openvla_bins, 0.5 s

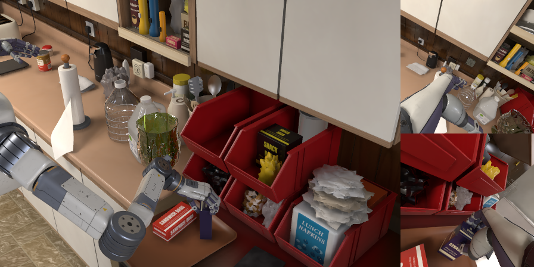R 18 247 1572, 26 82 51, 97 -22 -13, 37, tips 15 21 124, 21 73 125, 4 72 125, -13 73 121, -27 69 109. L -657 -299 1814, 87 49 5, -24 51 -82, 96, tips 15 12 123, 21 -106 124, 4 -106 125, -13 -107 122, -28 -104 102. Camera 1152, -2 -85 -52

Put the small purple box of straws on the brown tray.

128 126 127 128 128 128 124 127 115 130 128 137 129 128 135 129 127 134 128 128 133 128 128 128 128 128 128 128 255 128 128 128 128 128 128 128 128 128 128 128 128 128 128 128
